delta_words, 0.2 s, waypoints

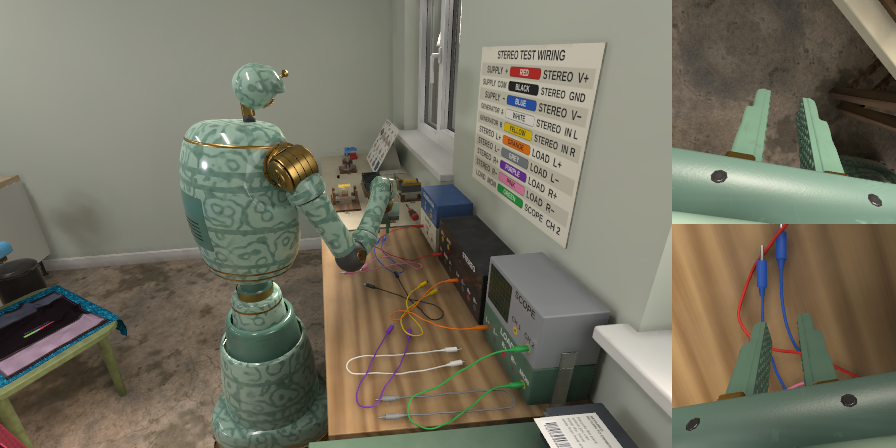R 136 621 1323, 2 92 40, 100 1 -8, 23. L -280 547 1808, 30 92 25, 61 1 -79, 23. Base. Camera 707, -3 41 91, 100 7 0

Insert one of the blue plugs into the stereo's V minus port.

R right 8 down 3 away 49 cw 7 L right 0 tipaway 0 B500500500
